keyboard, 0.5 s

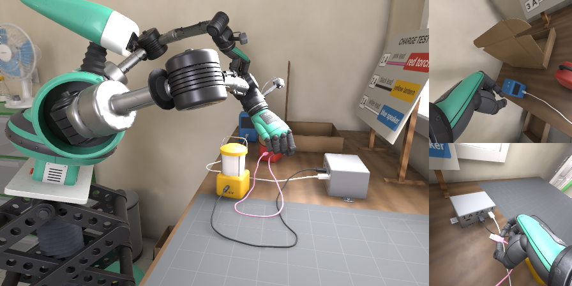R 192 270 766, 29 95 15, 39 2 -92, 5, tips 18 33 107, 18 59 108, 7 46 62, -10 44 55, -22 42 50. L 83 100 1075, -9 98 18, -77 4 -64, 0, tips 15 -38 124, 17 -57 125, 6 -43 74, -10 -40 66, -22 -39 59. Base. Camera 351, 0 29 96, 100 1 0

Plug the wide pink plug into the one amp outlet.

R> d9 w15 k1 e18 l3 x5 index 0 -1 -1 little 1 0 1
